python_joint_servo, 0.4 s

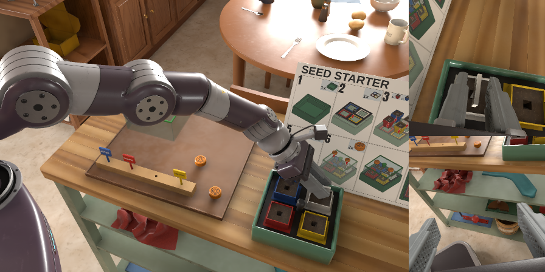R joints 53 47 13 130 65 55 -9, 290 -217 1024, 33 80 -50, 92 -40 -4, 94. L joints -1 68 32 32 -109 -31 -102, 701 69 943, 52 -50 -69, -70 -72 0, 24. Torso joints 832. Base. Camera 284 -286 1609, 25 66 -71, 92 -39 -4
right.servo_j([0.927, 0.828, 0.233, 2.263, 1.137, 0.959, -0.151])
right.gripper.move(0.094)
left.servo_j([-0.015, 1.189, 0.551, 0.559, -1.896, -0.547, -1.775])
left.gripper.move(0.024)
torso.move(0.832)
base.move(0.000, 0.000, 0.000)

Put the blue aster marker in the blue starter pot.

right.servo_j([0.929, 0.828, 0.234, 2.264, 1.137, 0.959, -0.153])
left.servo_j([-0.006, 1.090, 0.612, 0.608, -1.882, -0.550, -1.799])
